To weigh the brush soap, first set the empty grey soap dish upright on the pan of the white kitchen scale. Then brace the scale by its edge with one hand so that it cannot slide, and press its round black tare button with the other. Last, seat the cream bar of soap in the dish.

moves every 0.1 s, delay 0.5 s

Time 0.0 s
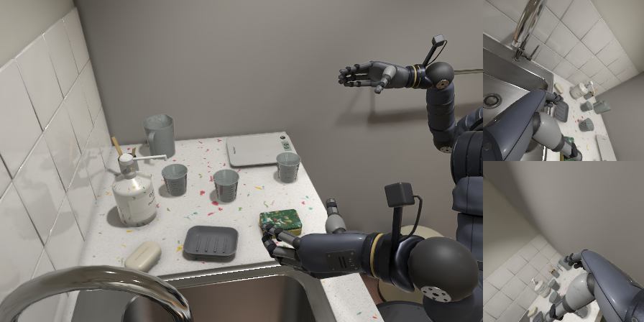C534 R578587469418514445443491582096t515488623i521606624m504606625r487607622l472604602e672650497 L521601356481527594593474526096t515512623i521394624m504394625r487393622l472396602e596650322

hold
R500498500 L500498500
R500494500e500494500 L500494500e500494500
R500487500e501487500 L500488500e501487501
R501482500e502481499 L500482500e501481501
R501477500e499478500 L501477500e499478499
R500472500e494475502 L501472500e496475496
R500474500e496476502 L500474500e497476497
R500478500e500478501 L499478500e499478499
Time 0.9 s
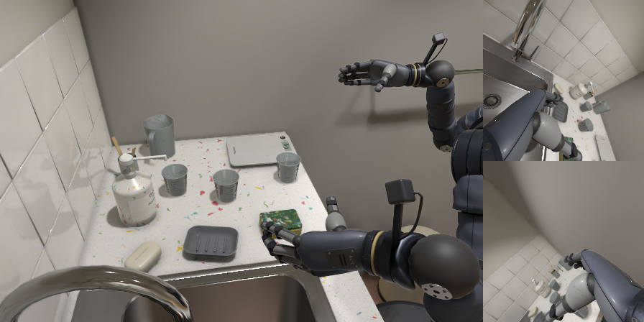C534 R578585469418514445443491582096t515488623i521606624m504606625r487607622l472604602e672649497 L521599356481527594593473526096t515512623i521394624m504394625r487393622l472396602e595650321

R500480500e501480500 L500480500e501480501
R500479500e500479500 L501479500e500479500
R500479500e500479500 L501478500e500479500
R500478500e500479500 L500478500e500479500
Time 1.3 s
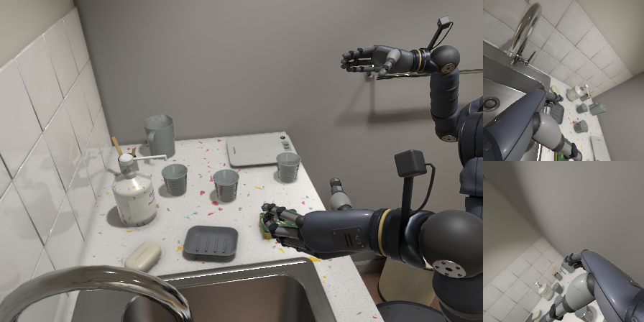C534 R578574469418514445443491582096t515488623i521606624m504606625r487607622l472604602e671639497 L522588356481527594593474526096t515512623i521394624m504394625r487393622l472396602e595640321

R500479500e500479500 L500479500e500479500
R501480500e502480499 L500481500e501480501
R501480500e501480499 L500480500e501480501
R500479500e500479500 L500479500e500479500
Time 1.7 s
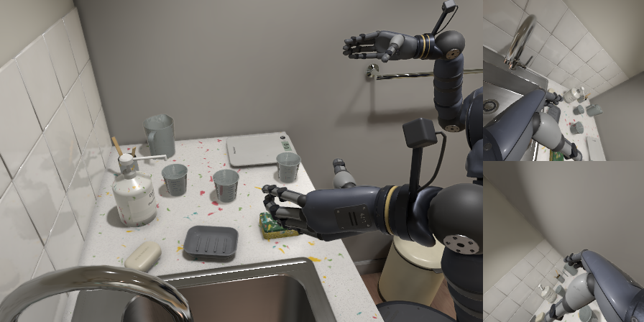C534 R578565469418514445443491582096t515488623i521606624m504606625r487607622l472604602e671630498 L522579356481527594593474526096t515512623i521394624m504394625r487393622l472396602e594631321

R500479500e500479500 L500479500e500479500
R500479500e501479500 L500479500e501479500
R500480500e502480499 L500480500e501480501
R500484500e505482498 L501484500e503482503
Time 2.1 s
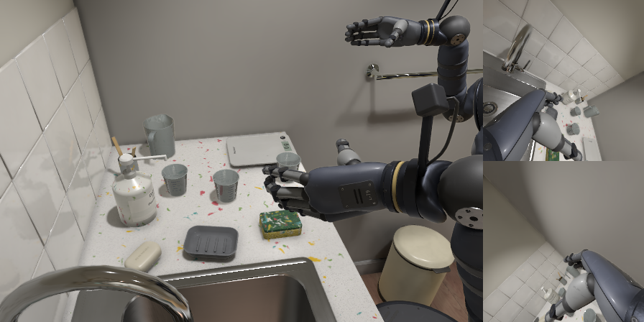C534 R578557469418514445443491582096t515488623i521606624m504606625r487607622l472604602e671621498 L521570356481527594593473526096t515512623i521394624m504394625r487393622l472396602e594622321

R500490501e506487497 L501489500e504487504
R501495501
hold
hold
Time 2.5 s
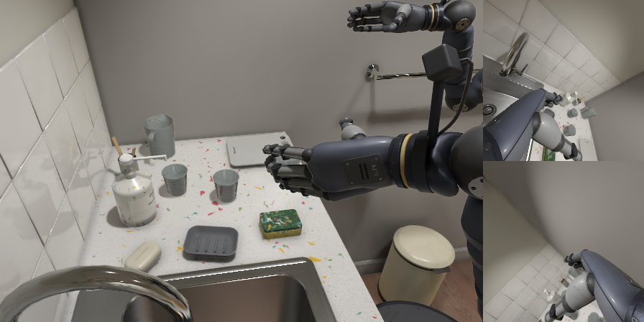C534 R578547469418514445443491582096t515488623i521606624m504606625r487607622l472604602e671612498 L521561355481527594593474526096t515512623i521394624m504394625r487393622l472396602e594613321

L499499500
hold
hold
Lr500502500
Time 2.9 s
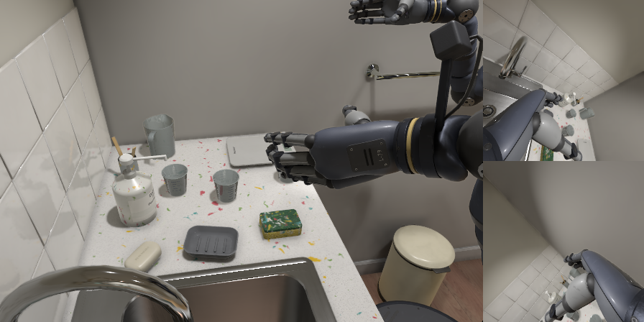C534 R578544469418514445443491582096t515488623i521606624m504606625r487607622l472604602e673607497 L522558355481527594593474526096t515512623i521394624m504394625r487393622l472396602e596608322

R500500500 Li501500500m501500500r500520501l501508504
Li502500500m502500500r501551487l503537506
Li502500500r502562457l507561486
Lr502541448l506552460
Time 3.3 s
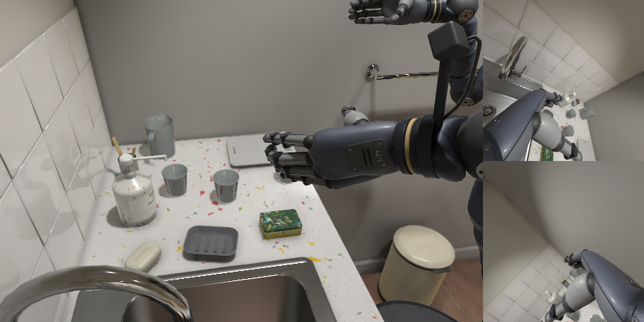C534 R578544469418514445443491582096t515488623i521606624m504606625r487607622l472604602e672607497 L521558355481527594593473526096t515512623i521394624m504394625r487393622l472396602e595608322

Lr502514463l504526456
Lr501501487l500503475
Ll501500492
L500501501r500499496l501500495
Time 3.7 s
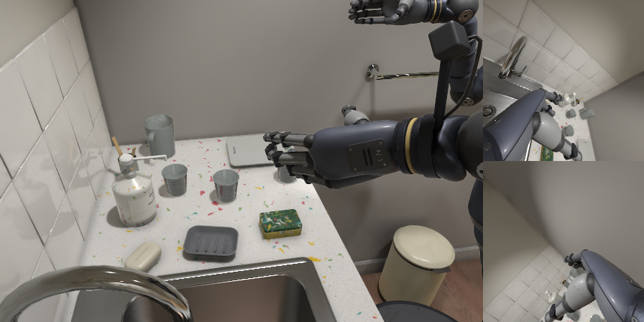C534 R578544469418514445443491582096t515488623i521606624m504606625r487607622l472604602e672607497 L521558356481527594593473526096t515512623i523395624m505394625r488433616l474422609e595608322

L497506503l500500496
L494512506499499500500r500500498
L491520509498496499500
L488527513497493498500
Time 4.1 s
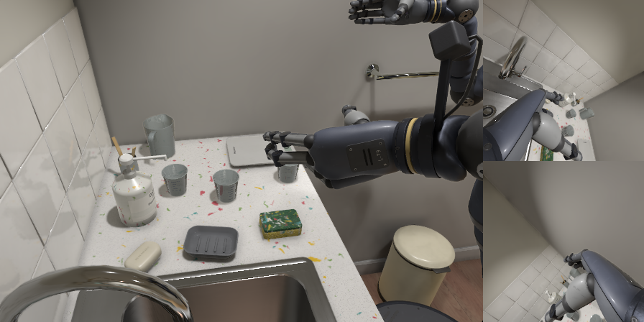C534 R578544469418514445443491582096t515488623i521606624m504606625r487607622l472604602e672607497 L521558355481527594593474526096t515512623i523394624m506394625r490460570l479461564e595607322

L486533515494490497500
L485535517492486496500
L485535517491484495500
L485534517491484495500
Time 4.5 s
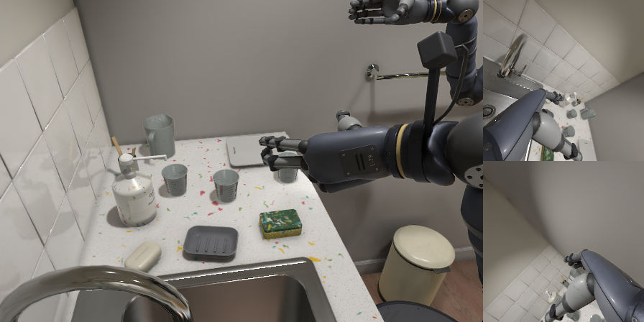C534 R578544469418514445443491582096t515488623i521606624m504606625r487607622l472604602e672607497 L520561357480528594592474528096t515512623i523394624m506394625r490460566l479461560e596609323

L485534517490484495500
L484535517490484495500
L484535517490483496500
L484535517490483496500
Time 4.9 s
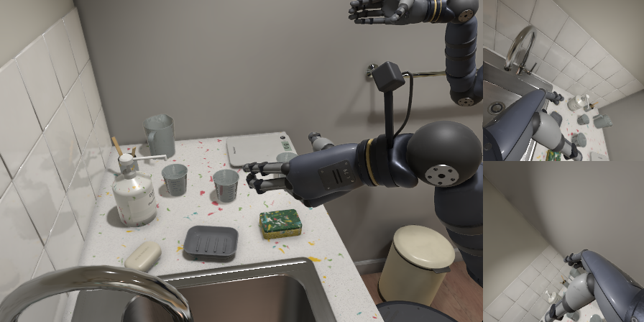C534 R578544469418514445443491582096t515488623i521606624m504606625r487607622l472604602e672607497 L513576364467538586585472545096t515512623i523394624m506394625r490460567l479461560e602613329

L484535518490484495500e491509526
L484535518491484495500e486504516
L483536517491484495500e484504516
L483536516490484495500e483506525
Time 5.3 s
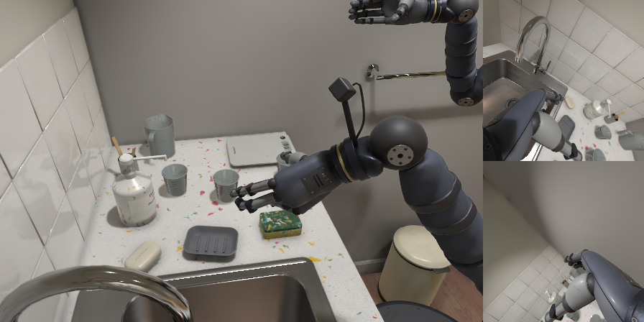C534 R578544469418514445443491582096t515488623i521606624m504606625r487607622l472604602e672607497 L505593371450553568568475569096t515512623i523394624m506394625r490460567l479461560e602618339

L483535518490484495500e481505528
L483535519490484496500e478502525
L483535518491484496500e474500523
L483535517491484496500e475499528
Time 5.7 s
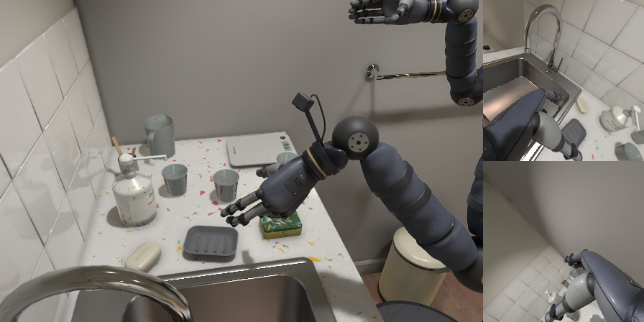C534 R578544470418514445443491582096t515488623i521606624m504606625r487607622l472604602e672607497 L499607378441563550551481584096t515512623i523394624m506394625r490460567l479461560e599620346

L483534516492487496500e480498529
L485532516495491497500e484498527
L488526512497495498500
L492518508
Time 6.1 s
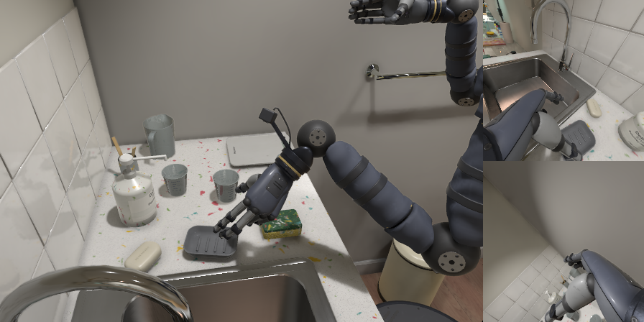C534 R578544470418514445443491582096t515488623i521606624m504606625r487607622l472604602e672607497 L490624385436574523526492596096t515512623i523394624m506394625r490460567l479461560e589622359

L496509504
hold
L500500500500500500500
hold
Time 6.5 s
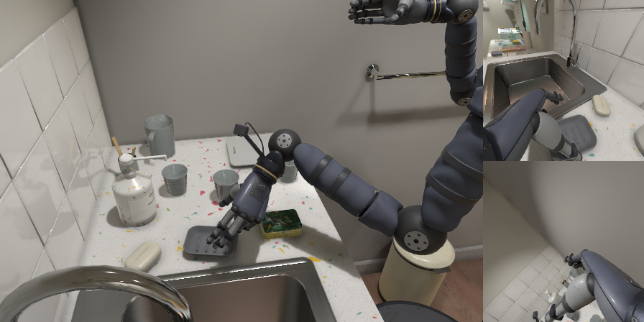C534 R578544469418514445443491582096t515488623i521606624m504606625r487607622l472604602e672607497 L484637391437577508511499599096t515512623i523394624m506394625r490460567l479461560e583621368

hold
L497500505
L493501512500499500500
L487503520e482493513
